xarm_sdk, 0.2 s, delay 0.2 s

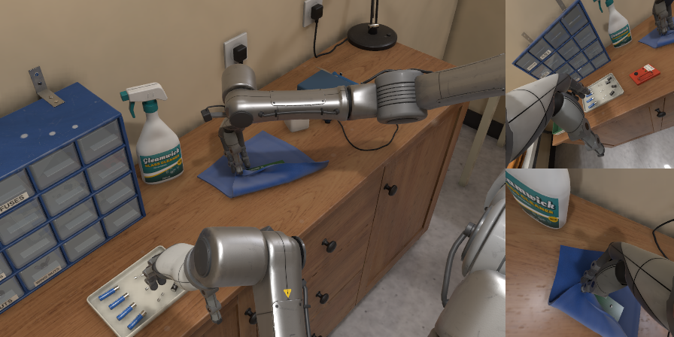R 713 -51 31, -43 23 -88, 77 -42 -48, 0, tips 16 39 136, 25 52 135, 6 52 136, -11 51 132. L 484 338 162, 0 0 -100, -100 0 0, 104, tips 9 10 133, 25 -112 135, 6 -113 135, -11 -113 131. Base. Camera 93 648 904, 46 -56 -69, -79 -62 -2
right.set_servo_cartesian([713.2, -51.3, 30.7, -151.1, 0.1, 61.6])
right.set_gripper_position(0)
right.move_thumb(16.4, 38.5, 136.2)
right.move_index(25.3, 52.4, 135.2)
right.move_middle(5.6, 52.5, 136.0)
right.move_ring(-11.1, 51.2, 131.6)
left.set_servo_cartesian([484.3, 338.2, 162.2, 179.8, 0.0, -90.0])
left.set_gripper_position(850)
left.move_thumb(8.8, 10.0, 133.1)
left.move_index(24.9, -112.4, 134.9)
left.move_middle(6.5, -112.7, 135.3)
left.move_ring(-11.3, -113.2, 131.3)
base.move(0.0, 0.0, 0.0)

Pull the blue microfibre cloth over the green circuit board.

right.set_servo_cartesian([713.3, -51.7, 35.1, -154.4, 0.4, 61.6])
right.set_gripper_position(358)
right.move_thumb(13.8, 19.5, 133.6)
right.move_index(23.9, 80.1, 135.8)
right.move_middle(6.3, 81.3, 135.3)
right.move_ring(-11.2, 76.1, 131.3)
left.set_servo_cartesian([484.1, 338.2, 162.3, 179.9, 0.0, -90.0])
base.move(0.2, 0.0, 0.0)
